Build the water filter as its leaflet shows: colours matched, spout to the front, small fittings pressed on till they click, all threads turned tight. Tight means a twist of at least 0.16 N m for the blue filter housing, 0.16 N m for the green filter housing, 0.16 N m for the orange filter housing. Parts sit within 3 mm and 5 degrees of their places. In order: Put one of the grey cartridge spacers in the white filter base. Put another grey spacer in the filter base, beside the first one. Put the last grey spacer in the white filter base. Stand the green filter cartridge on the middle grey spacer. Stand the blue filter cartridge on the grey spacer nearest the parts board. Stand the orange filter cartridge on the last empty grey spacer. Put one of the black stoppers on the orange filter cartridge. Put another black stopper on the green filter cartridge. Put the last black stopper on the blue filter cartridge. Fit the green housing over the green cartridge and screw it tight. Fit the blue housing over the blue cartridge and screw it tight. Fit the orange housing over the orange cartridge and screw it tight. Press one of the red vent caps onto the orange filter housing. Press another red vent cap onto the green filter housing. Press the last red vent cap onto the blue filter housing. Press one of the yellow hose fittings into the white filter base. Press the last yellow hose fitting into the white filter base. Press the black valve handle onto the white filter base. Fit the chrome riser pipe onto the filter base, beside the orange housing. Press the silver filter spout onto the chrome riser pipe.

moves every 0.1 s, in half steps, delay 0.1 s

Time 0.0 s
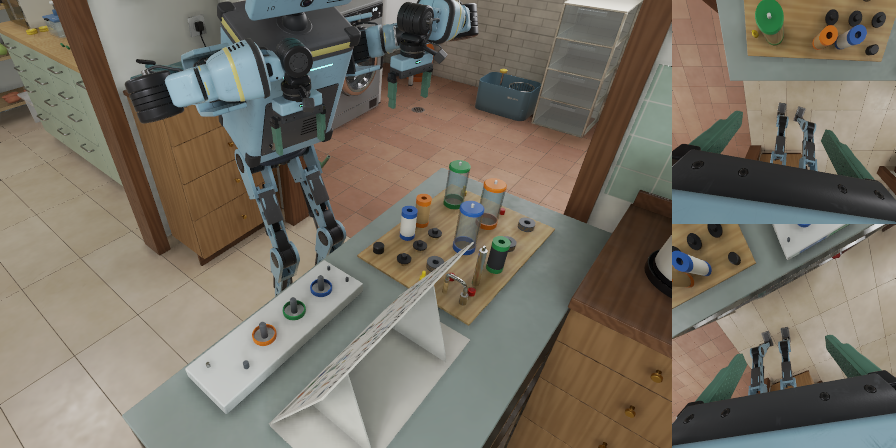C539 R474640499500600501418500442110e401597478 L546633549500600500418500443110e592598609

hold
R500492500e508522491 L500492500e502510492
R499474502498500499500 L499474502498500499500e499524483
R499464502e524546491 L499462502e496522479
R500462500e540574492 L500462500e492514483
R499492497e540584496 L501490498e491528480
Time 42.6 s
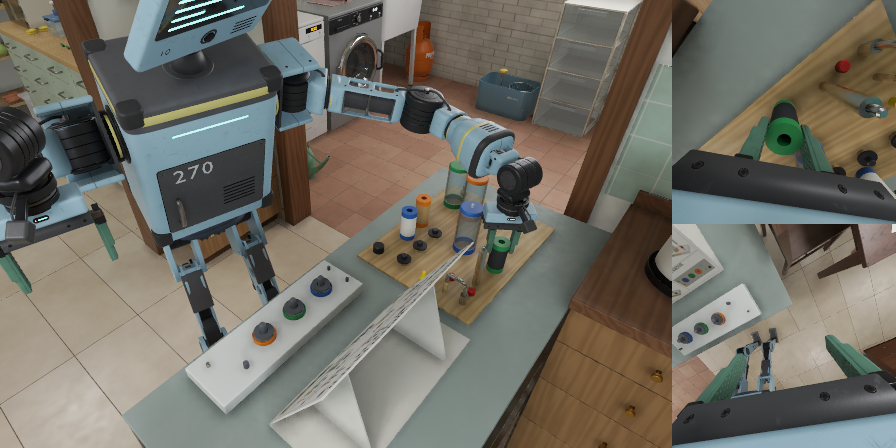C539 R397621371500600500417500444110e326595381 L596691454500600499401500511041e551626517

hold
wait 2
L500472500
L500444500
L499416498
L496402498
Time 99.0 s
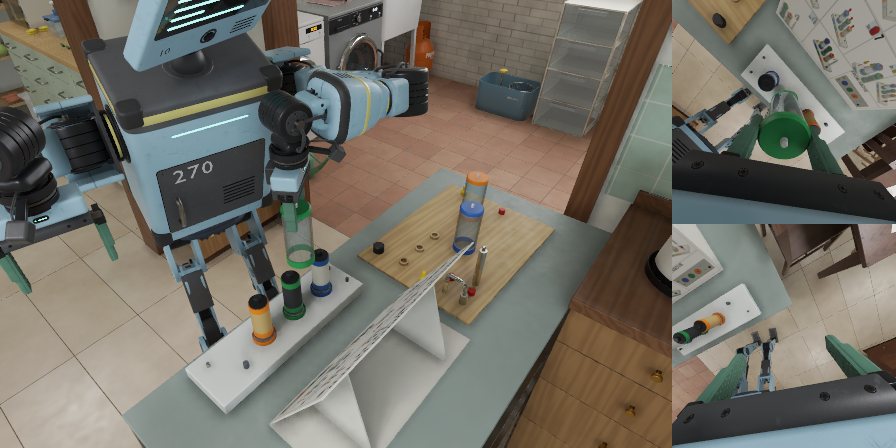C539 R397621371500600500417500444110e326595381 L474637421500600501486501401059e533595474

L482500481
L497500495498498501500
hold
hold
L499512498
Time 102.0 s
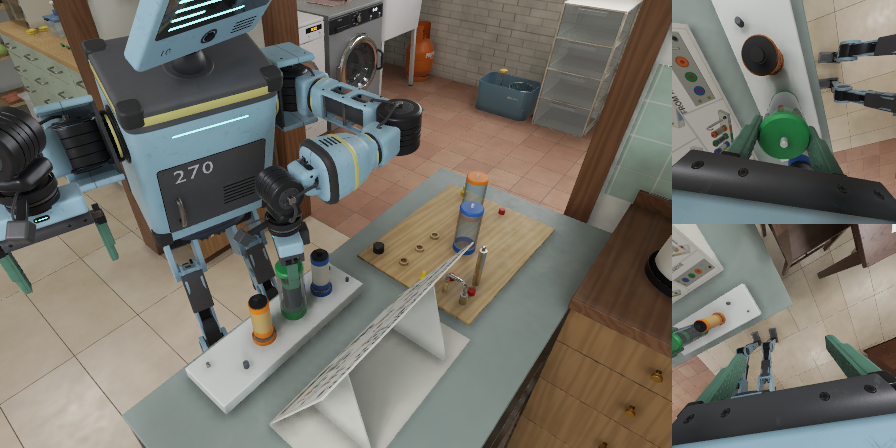C539 R397621371500600500417500444110e326595381 L471671417500600499480501598059e530612467

L498500501503610501500
L498500501503610501500e499498498
L498500501503610501500
L498500501503610501500
L498500501502608499500e496498498
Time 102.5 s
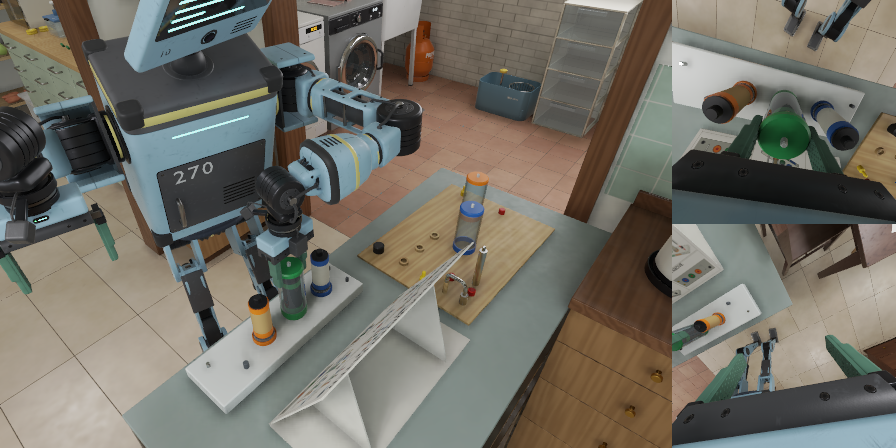C539 R397621371500600500417500444110e326595381 L471671417499600499573501568059e530612467

L498500501502608499500
L498500501502610499500
L499500503502610499500
L499500503502610499500e498494497
L499500503502602499510
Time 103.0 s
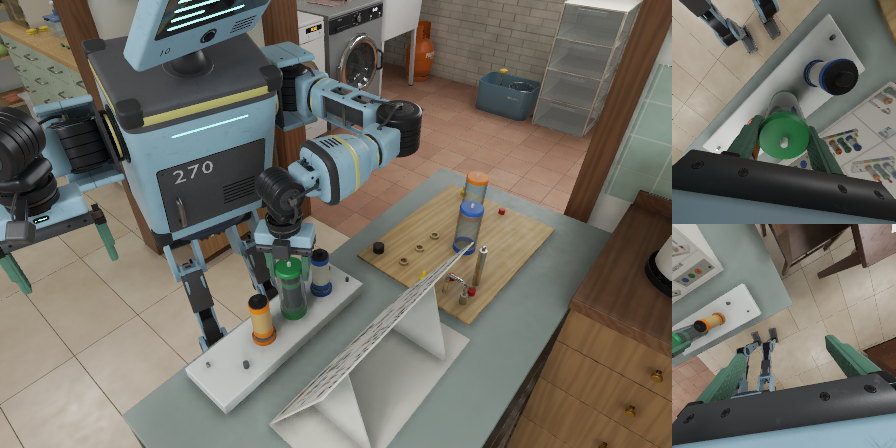C539 R397621371500600501417500444110e326595381 L470671417499600500597501475059e530613467

L501500502502564499509
L500500500502524499500
hold
L500500500
hold
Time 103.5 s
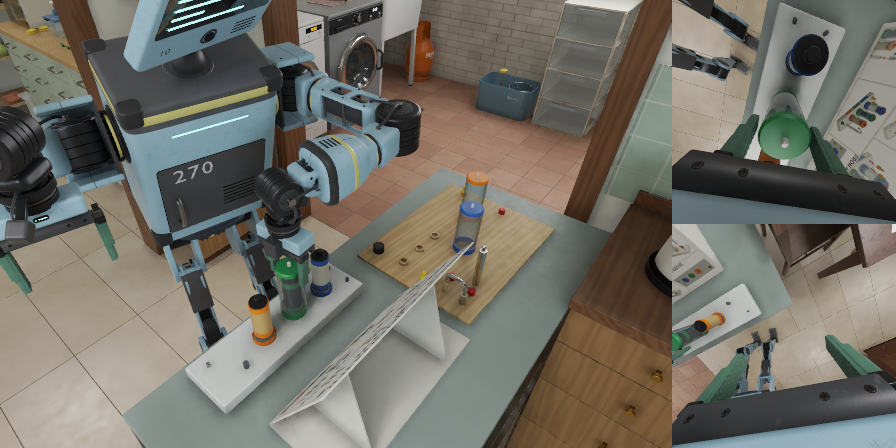C539 R397621371500600500417500444110e326595381 L470671417500600501580501440068e529612467

hold
L500500500499456498500
L500500500499414498500
L500500500500396500500e501496502
L500500500500394500500
L500500500499394498500
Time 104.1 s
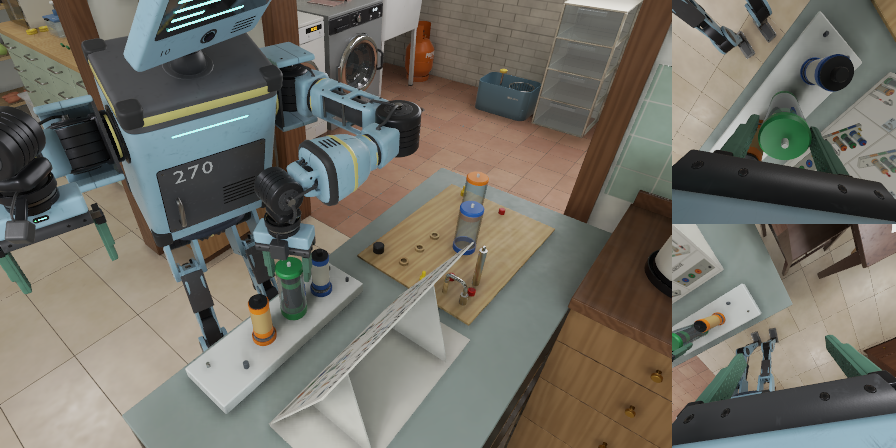C539 R397621371500600500417500444110e326595381 L470671417500600501599500486068e529612467

L500500500500394500500
L500500500500394500500e500496500
L500500500500394500500
L500500500499394498500
L500500500500394500500
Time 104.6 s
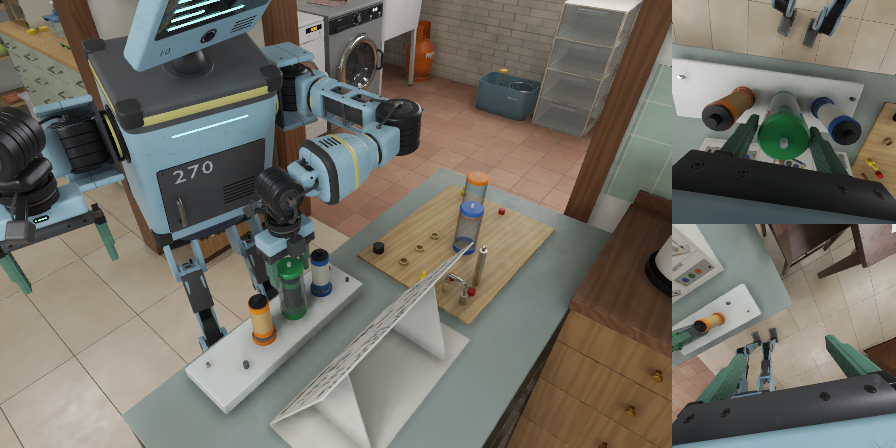C539 R397621371500600500417500444110e326595381 L470671417500600500567500574068e530612467

L500500500500394500500e500496500
L500500500500394500500
L500500500500394500500
L500500500502396499500e499500498
L500500500502394499500
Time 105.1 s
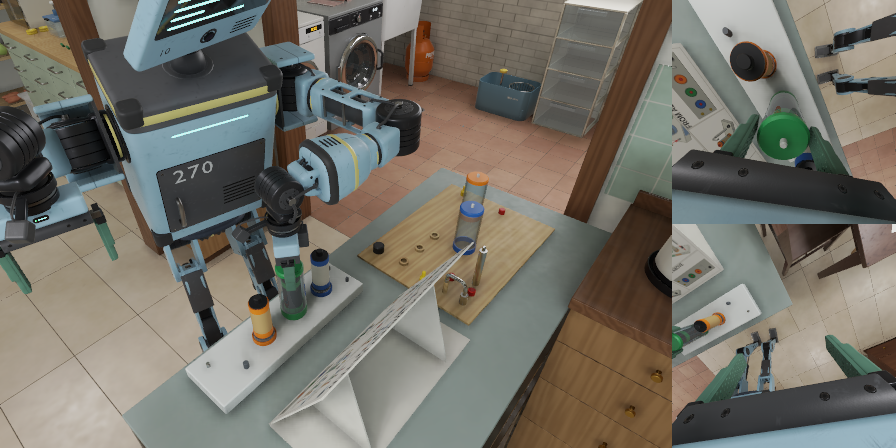C539 R397621371500600500417500444110e326595381 L470671417500600500476500597068e530612467

L500500500500394500500
L500500500500394500500e501498502
L500500500500394500500
L500500500499396498500
L500502500500396500500e500498500
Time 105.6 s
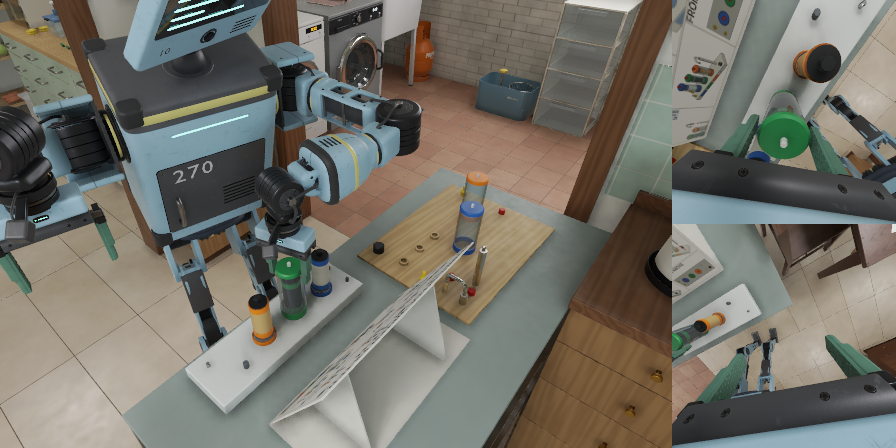C539 R397621371500600500417500444110e326595381 L470671417500600500406500534068e530612467

L500500500500394500500
L500500500500392500500
L500500500500394500500
L500500500500394500500e500496500
L500500500500394500500
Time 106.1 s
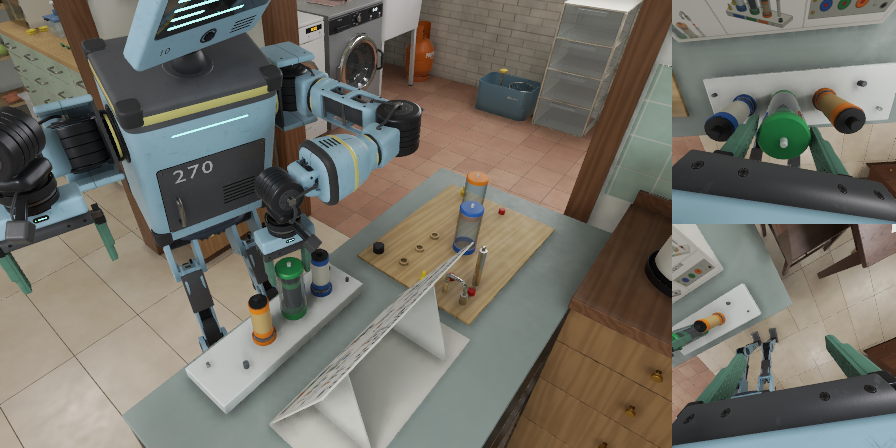C539 R397621371500600500417500444110e326595381 L470671417500600500419500441068e530613467

L500500500500410500482
L500500500500482500500
L500500500500558500500
L500500500500598500500e499494498
L500500500500606500500
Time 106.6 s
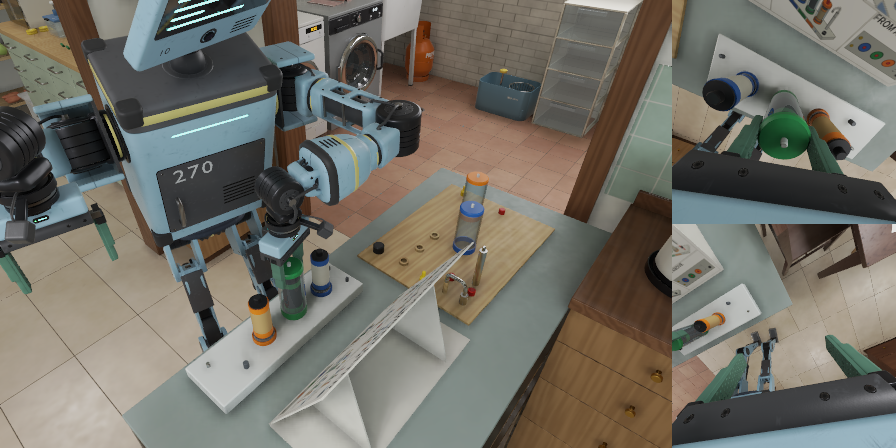C539 R397621371500600500417500444110e326595381 L470671417500600500445500416059e530613467

L500500500500606500500
L500500500500606500500
L500500500500606500500
L500500500500606500500e500496500
L500500500501606502500
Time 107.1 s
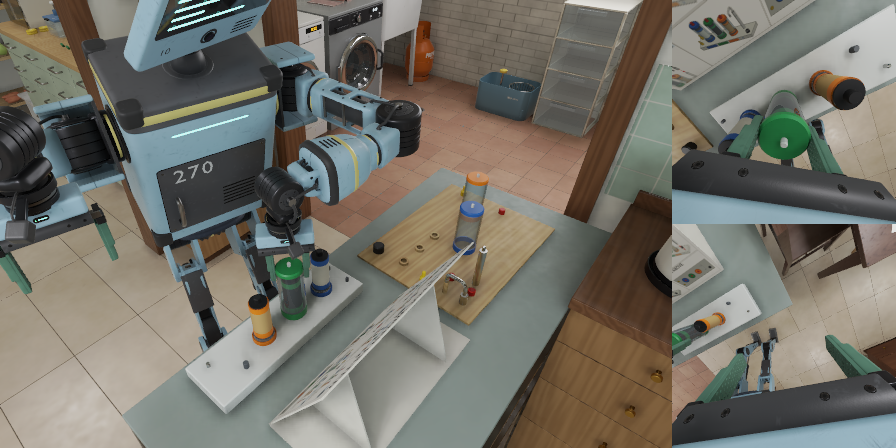C539 R397621371500600500417500444110e326595381 L471671417500600500400500499058e530613467

L499500498501606502500
L499500498501606502500
L497500499501606502500e499496498
L498500501501606502500
L498500501501606502500
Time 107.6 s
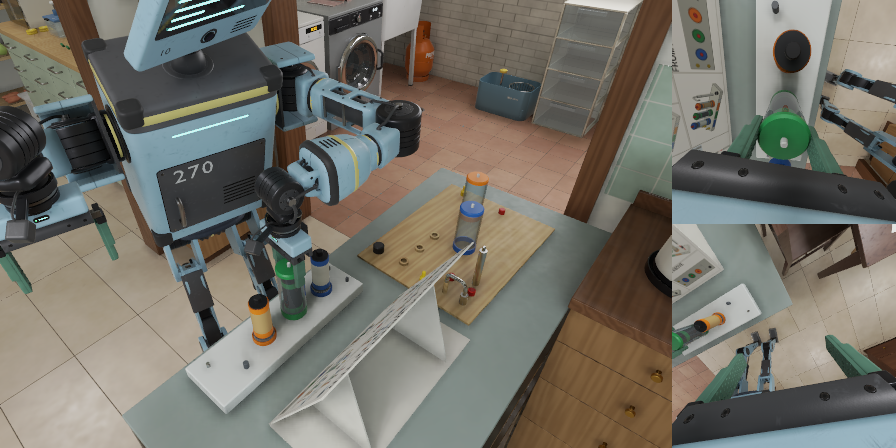C539 R397621371500600500417500444110e326595381 L471671417500600500443500582058e530612467

L498500501501606502500
L498500501501606502500e499496498
L498500501503606501500
L498500501503606501500
L498500501503606501500
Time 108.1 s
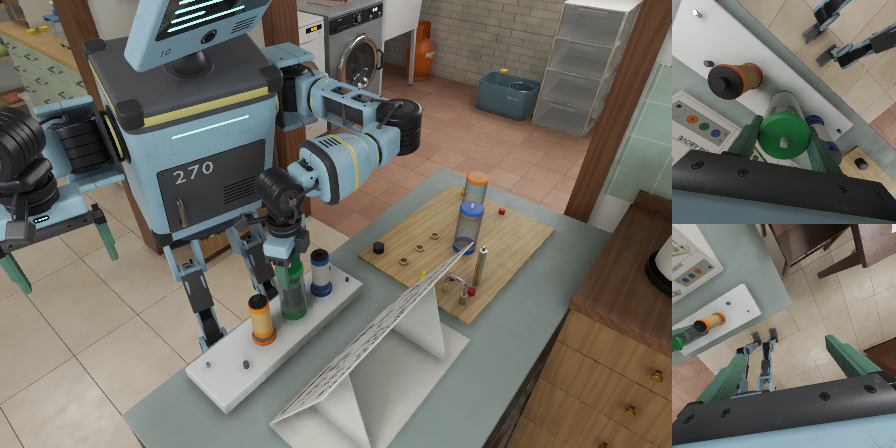C539 R397621371500600500417500444110e326595381 L471671417500600500536500593058e530612467

L498500501503606501500e499498498
L498500501503604501500
L498500501502606499500
L498500501502606499500
L499500503502606499500e497496499
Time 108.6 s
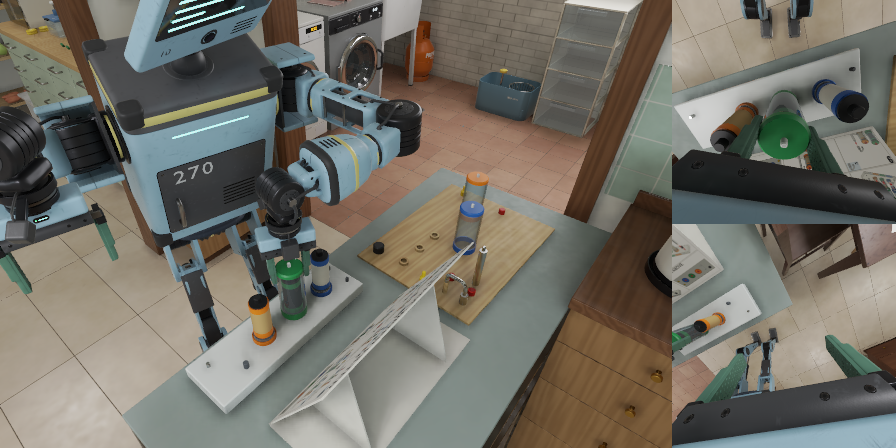C539 R397621371500600500417500444110e326595381 L471672417500600500597500522058e530612467

L499500503502606499500
L499500503502600499510
L501500502502562499500
L500500500502524499500
hold
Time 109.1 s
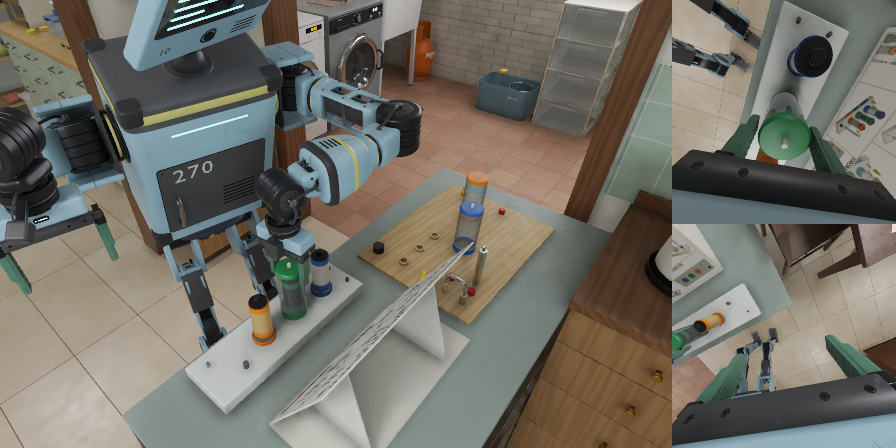C539 R397621371500600501417500444110e326595381 L470672417500600500581501441068e530613467

L500500500
L501500502500498500500
hold
L500500500
hold
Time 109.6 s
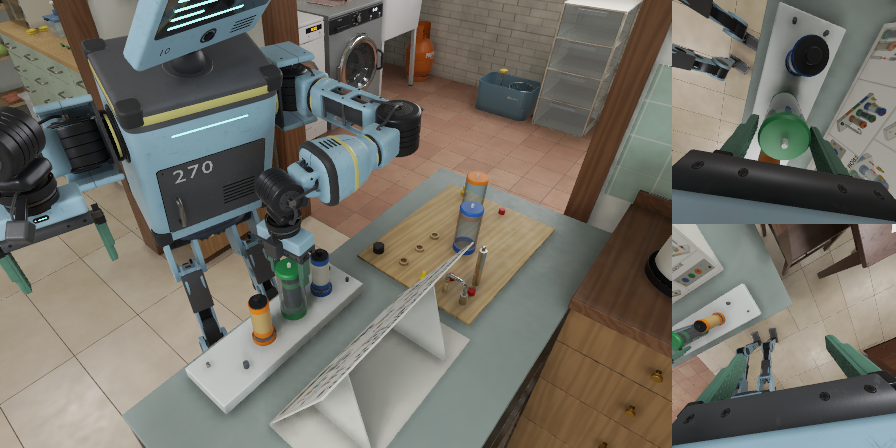C539 R397621371500600500417500444110e326595381 L471672417500600501580501440068e530613467

L500500500500492500500
L500500500500456500500e499494498
L500500500500418500500
L500500500500400500500
L500500500499394498500
